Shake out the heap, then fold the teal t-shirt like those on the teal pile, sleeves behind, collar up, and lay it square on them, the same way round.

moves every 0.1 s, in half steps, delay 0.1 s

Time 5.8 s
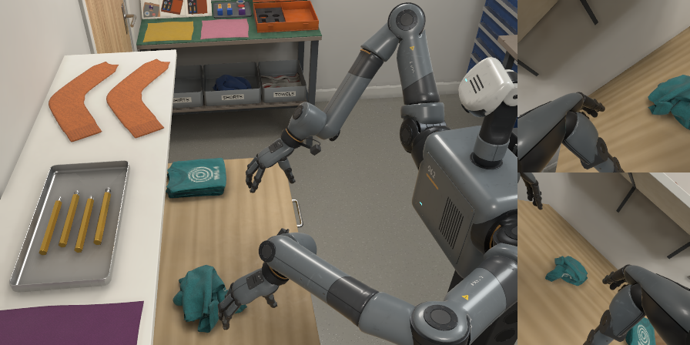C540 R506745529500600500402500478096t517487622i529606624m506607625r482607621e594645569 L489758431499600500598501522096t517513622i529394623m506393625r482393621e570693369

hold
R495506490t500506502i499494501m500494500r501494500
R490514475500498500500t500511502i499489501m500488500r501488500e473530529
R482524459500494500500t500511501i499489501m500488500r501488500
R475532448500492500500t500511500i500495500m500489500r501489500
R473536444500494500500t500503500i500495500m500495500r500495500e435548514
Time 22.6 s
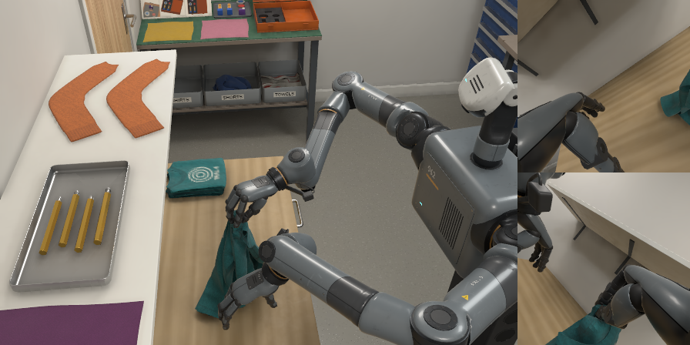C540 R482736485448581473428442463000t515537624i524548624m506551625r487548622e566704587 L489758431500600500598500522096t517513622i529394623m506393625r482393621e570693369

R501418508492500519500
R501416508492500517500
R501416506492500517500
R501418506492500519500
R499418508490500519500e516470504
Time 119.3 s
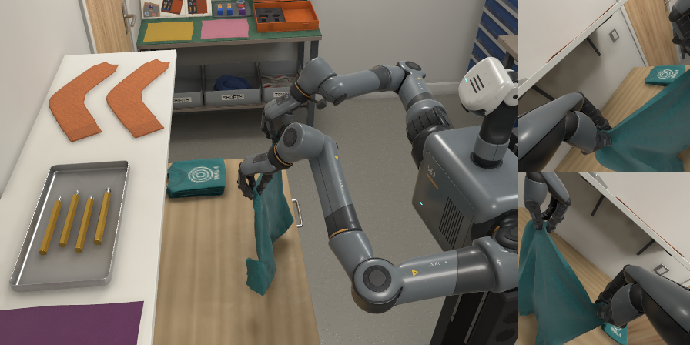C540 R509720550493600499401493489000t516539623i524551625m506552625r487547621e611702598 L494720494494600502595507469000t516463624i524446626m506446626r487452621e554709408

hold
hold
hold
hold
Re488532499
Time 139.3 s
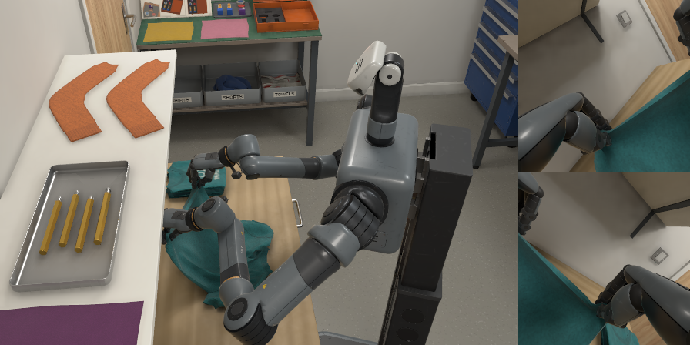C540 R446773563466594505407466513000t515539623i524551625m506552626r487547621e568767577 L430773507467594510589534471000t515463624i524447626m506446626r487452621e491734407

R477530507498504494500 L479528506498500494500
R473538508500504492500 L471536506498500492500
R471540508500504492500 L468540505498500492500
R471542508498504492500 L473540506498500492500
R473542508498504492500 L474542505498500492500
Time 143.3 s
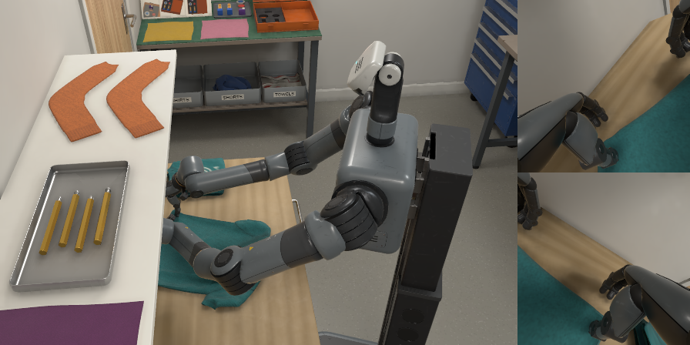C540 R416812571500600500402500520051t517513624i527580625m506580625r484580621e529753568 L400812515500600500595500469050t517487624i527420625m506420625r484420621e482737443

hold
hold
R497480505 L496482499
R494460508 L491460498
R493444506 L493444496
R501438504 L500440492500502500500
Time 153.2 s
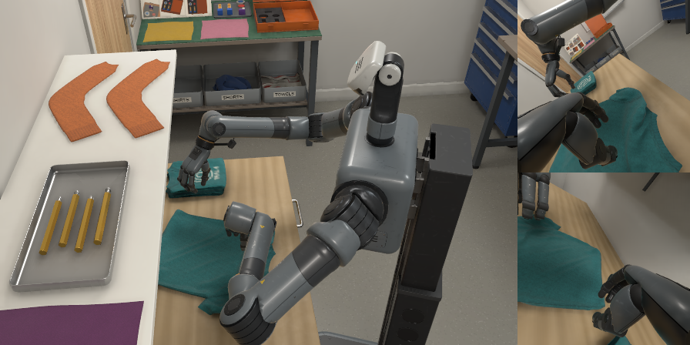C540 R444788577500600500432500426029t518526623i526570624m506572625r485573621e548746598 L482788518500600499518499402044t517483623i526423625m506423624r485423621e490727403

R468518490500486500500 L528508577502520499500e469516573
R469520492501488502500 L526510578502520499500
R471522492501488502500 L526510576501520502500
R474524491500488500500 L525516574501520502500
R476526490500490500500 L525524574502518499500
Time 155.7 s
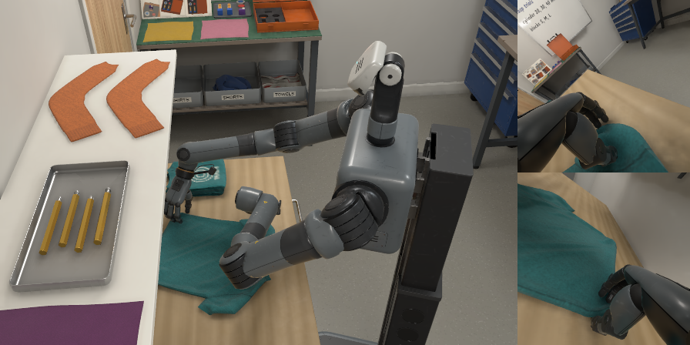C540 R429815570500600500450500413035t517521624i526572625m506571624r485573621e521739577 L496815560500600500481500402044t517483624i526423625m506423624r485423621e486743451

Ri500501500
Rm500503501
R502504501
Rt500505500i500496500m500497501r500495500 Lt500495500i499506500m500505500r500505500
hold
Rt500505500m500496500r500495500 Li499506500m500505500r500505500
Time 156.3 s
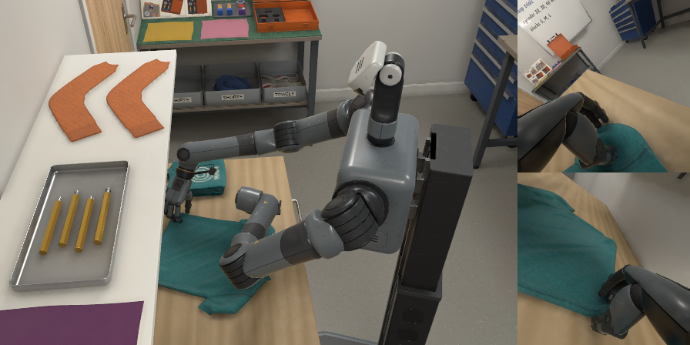C540 R429815570500600500450500413032t517522624i526571624m506571624r485571621e521739577 L496815560500600500482500402040t517482624i526426625m506425624r485425621e486743451

Rt500505500i500496500m500496500r500495500 Lt500496500i499506500m500505500r500505500
Rt500504500i500496500m500496500r500495500 Lt500496500i499506500m500505500r500505500
Rt500504500i500496500m500496500r500495500 Li499507500m500505500r500505500
Rt500504500i500496500m500496501r500494500 Lt500496500i499507499m500505500r500505500
Rt500505500i500496500m500496501r500494500 Lt500496500i499507499m500505500r500505500
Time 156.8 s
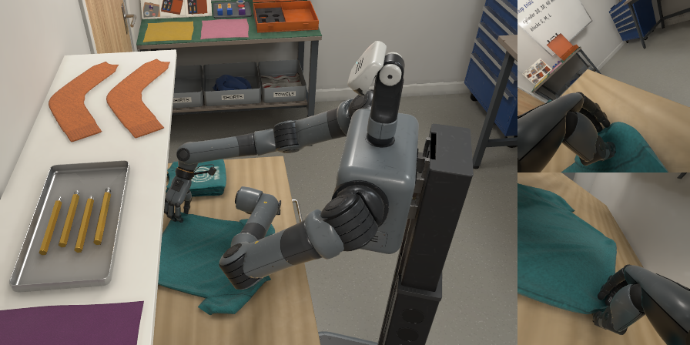C540 R429815570500600500450500413020t517529624i525565625m506565624r486563621e521739577 L496815560500600500482500402026t517476624i525435625m506433624r486433621e486743451

Rt500505500i500496500m500496501r501494500 Lt500495500i499506500m500505500r500505500
Rt500505500i500495500m500495500r501494500 Lt500495500m500505500r500505500
Rt499505500i500495500m500495500r501494500 Lt500495500i500504500m500505500r500505500
Rt499505500i500495500m500495500r501494500 Lt500495500i499506500m500505500r500505500
Rt500505500i500495500m500496500r501494500 Lt500495500i499506500m500505500r500505500
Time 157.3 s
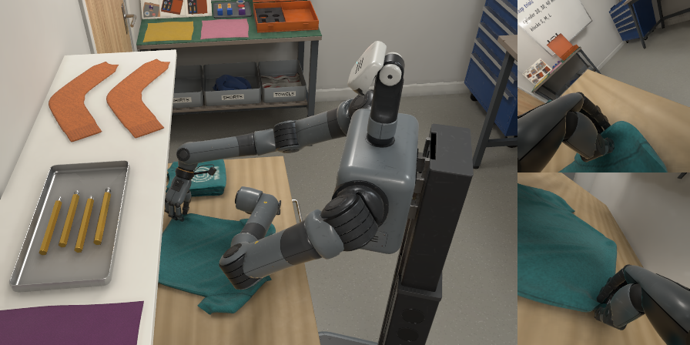C540 R429815570500600500450500413006t517536624i525559625m506558624r487554621e521739577 L496815560500600500482500402012t517470624i524443625m506440625r486440621e486743451

Rt500506500i500495500m500496501r500494499 Lt500495500i499506500m500505500r500505500
Rt500506500i499494500m500496501 Lt500494500i499507499m500505500r500505500
Rt500507499i499494499m500495500 Lt500494500m500505500r500506500
Rt500507499i499493499m500499500 Lt500493500m500505500r500506500
Rt501512496i499494497m500496498 Lt500497499m500506500r501506500
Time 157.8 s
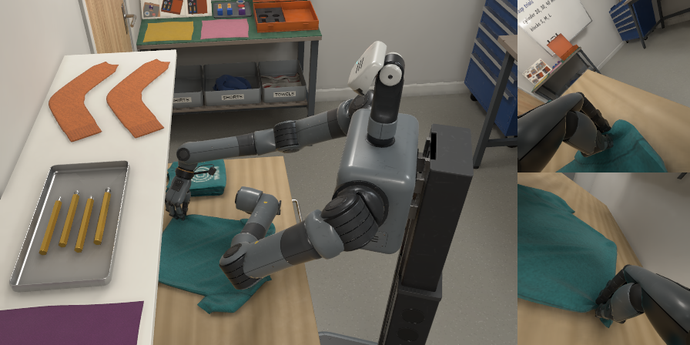C540 R429815570500600500450500413000t516538625i524554626m506554625r487547621e521739577 L496815560500600500482500402002t516466625i524448625m506447625r487448621e486743451

Rt503527489i499486494m500492496 Lt501488497i499506498m500503499
Rt506540480i498478489m500488494 Lt503473490i499515494m500507496
Rt507543477i498475488m500486493 Lt506460481i498523489m500510493
Lt507458478i498525487m500512493
hold
hold
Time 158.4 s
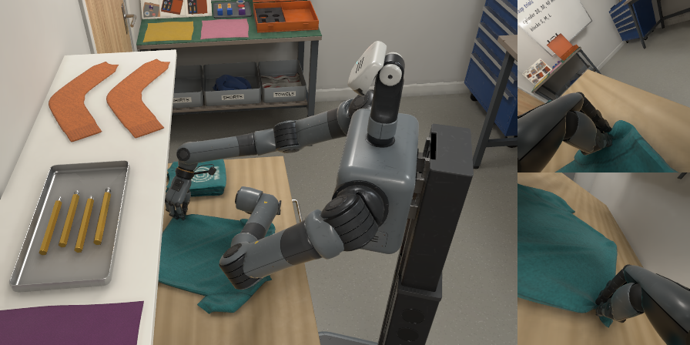C540 R429815570500600500450500413000t516541625i524554625m506554625r487547621e521739577 L496815560500600500482500402000t516463624i524449625m506449625r487452621e486743451

hold
hold
L499502502
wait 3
R501500502504500499500 L499490496504500499500
R500492500508500500500 L498478492506500498500
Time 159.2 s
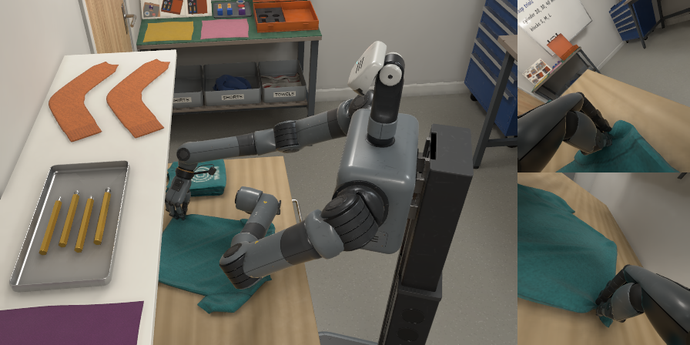C540 R429815570500600500450500413000t516541625i524554625m506554625r487547621e521739577 L496815560500600500481500402000t516463624i524449625m506449625r487452621e486743451

R501482496515500502500t507541477 L497466488510500497500
R499474490520500503500 L496460485513500496500
R499472488520500503500 L494462479515500496500
R500476485520500503500 L493464475515500496500
R498480484521500500500 L492470473513500494500
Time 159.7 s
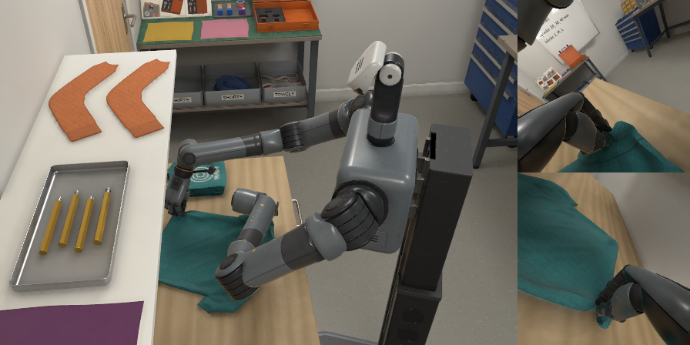C540 R429809569498599516450513414000t516541624i524554625m506554625r487547621e526743581 L495805557503599512482512402000t515462624i524448625m506449625r487452621e485741442

R496484485522500498500 L492474471511500495500
R494484481524498497500 L490476465512500497500
R494486479524498497500 L489480462512500497500e494476450
R493486477522498498500 L488484458512502497500t508461479e494472450
R494490479522500498500 L487486456512500497500e500474448
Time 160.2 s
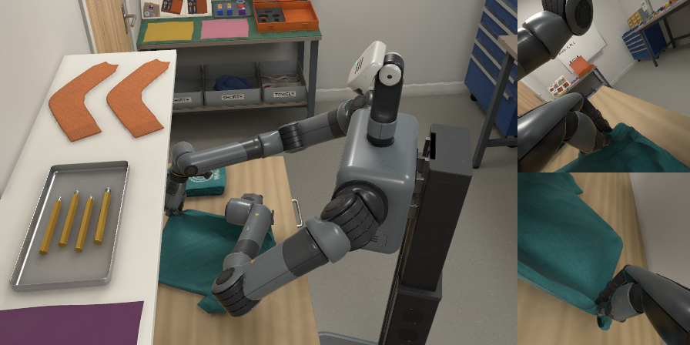C540 R428805565499593537451532419000t516542624i524554626m506554625r487547621e525742580 L492799547506597523482524405000t514462624i524449625m506448625r487452621e484737428

R496494480518500499500 L489490462509500495500e501476458
R498496484514498498500 L492496471507500496500e500480471
R498498494 L496498485
hold
hold
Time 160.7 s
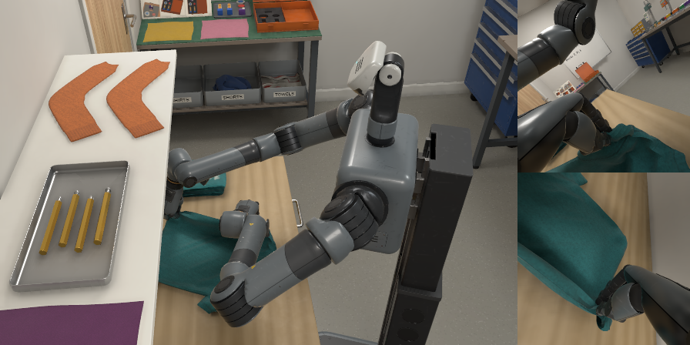C540 R427803562500587549452543423000t516542624i524554626m506554625r487547621e522741577 L490797540508595530483531406000t514462624i524449625m506448625r487452621e484732418

hold
hold
R501500498 L499500498
R500500492504502501500 L497502490502500499500
R497502488511502501500 L495504483506500498500
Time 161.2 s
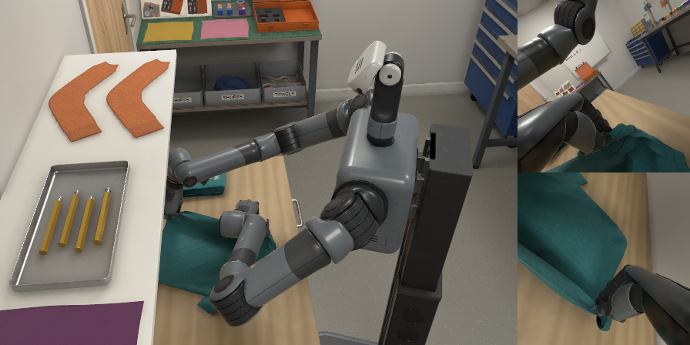C540 R427803561500587549452543424000t516542624i524554626m506554625r487547621e522741577 L490797540509595530483531406000t514462624i524449625m506448625r487452621e484732419

R494504481517500501500 L494508473510500497500
R493506475521500500500 L493512467513502496500
R494508473523502500500 L494516464513502496500
R493510475523502500500 L491518467513500496500e462420521
R494512479521502500500 L489520470511498495500e464424533
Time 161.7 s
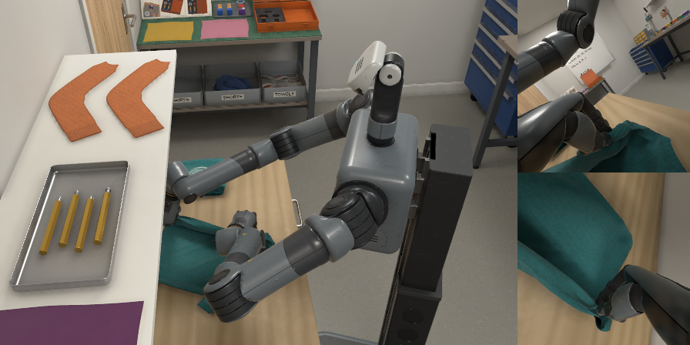C540 R425804556501577564451556433000t516542624i524554626m506554625r487547621e518740570 L488800532511591540483541411000t514462624i524449625m506448625r487452621e481723415

R494512481518502499500 L489520470509498495500e476450532
R496514480514502498500 L494526473512500497500e489482520
R494516481512502499500 L495528474512502497500
R495514483510502499500 L496524480508502498500
R497510488508502498500 L497518488506500498500
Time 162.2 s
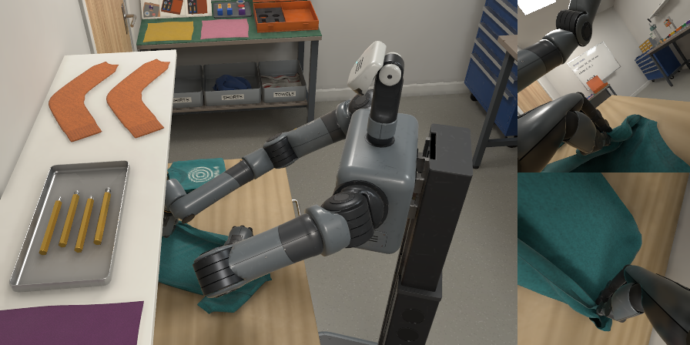C540 R424808551504567574450566443000t516542624i524554626m506554625r487547621e514738558 L486806525514586549485551415000t514462624i524449625m506448625r487452621e476712421

R499506496 L499512496
hold
hold
hold
hold
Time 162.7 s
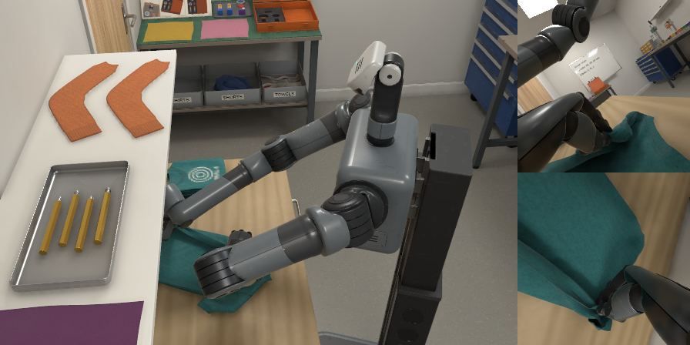C540 R424809550505565576450567445000t516542624i524554626m506554625r487547621e512737553 L486808524514585551485553416000t514462624i524449625m506448625r487452621e476714422

hold
L501498498
hold
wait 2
R499500498 L501502504
R498500494 L502504508
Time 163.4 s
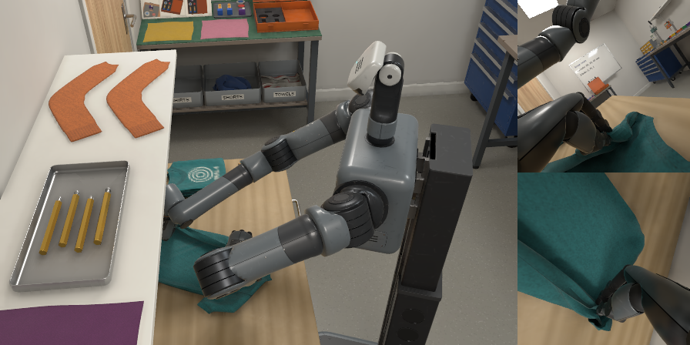C540 R424809550505565576450567445000t516542624i524554626m506554625r487547621e512737553 L486808524514585551485553416000t514462624i524449625m506448625r487452621e476714422

R497500488 L505504509
R496502487 L505504511
R497502488 L503504512
R497500490 L502504508
L501502504
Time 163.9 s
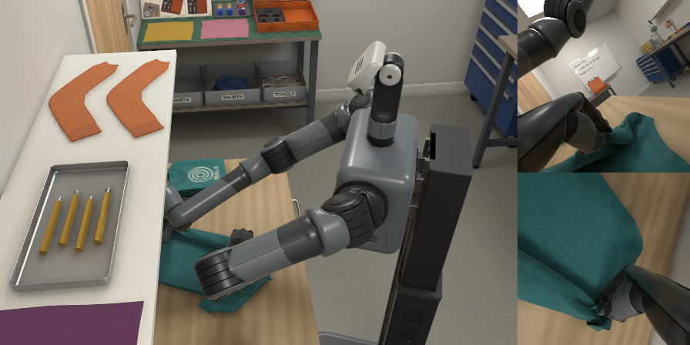C540 R423810547505565576451567445000t516542624i524554626m506554625r487547621e511736549 L487809526514585551485553416000t514462624i524449625m506448625r487452621e476716423

R499500498
hold
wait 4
Rt507539478i498476488r500501500
R499498498t504526487i499485493m500494496r499507501
Rt502499498i501505499m500509499r499514501
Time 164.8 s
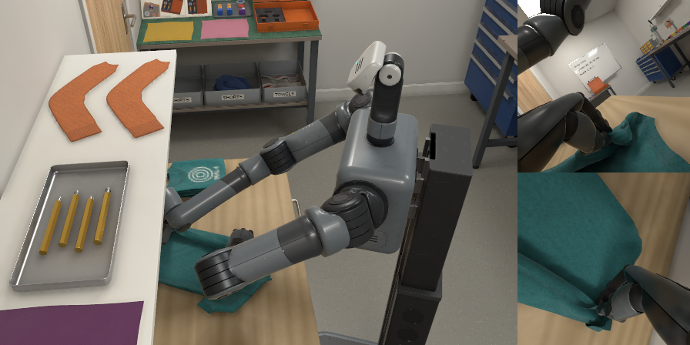C540 R423810547505565576450567445000t516542624i524554626m506554625r487547620e511736548 L487809527514585551485553416000t514462624i524449625m506448625r487452621e476716423

R499498496t501480499i502517499m500518499r498525502
R501498496t501475500i502520500m500518500r498518500
R501498496t500476500i502518499m500514500r499510499
R498498494t500490500i501507499m500505500r499505499
R496498487i500501500
